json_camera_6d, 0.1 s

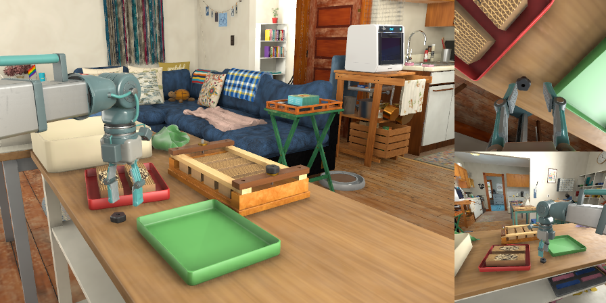R -218 98 857, 0 96 27, 95 8 -31, 47. Camera 1179, 0 -96 -27
{"arm": {"position": [-0.218, 0.098, 0.857], "rotation": [0.317, -0.257, 0.913, 0.949, 0.082, -0.306], "gripper": 0.047}}

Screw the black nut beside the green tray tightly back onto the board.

{"arm": {"position": [-0.235, 0.109, 0.856], "rotation": [0.191, -0.266, 0.945, 0.982, 0.047, -0.185], "gripper": 0.047}}
